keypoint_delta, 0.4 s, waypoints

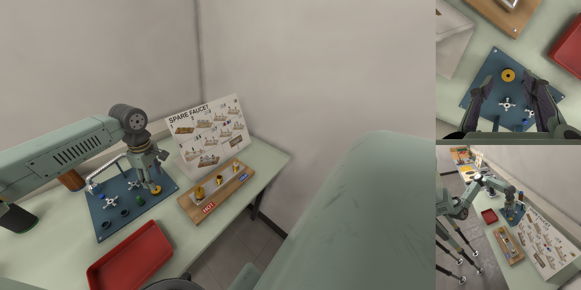R -235 433 341, 0 100 -1, -21 -1 -98, 56. Base. Camera 534, 0 63 78, 100 0 0

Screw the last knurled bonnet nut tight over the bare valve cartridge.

R483538503474500502526500500 B500500500
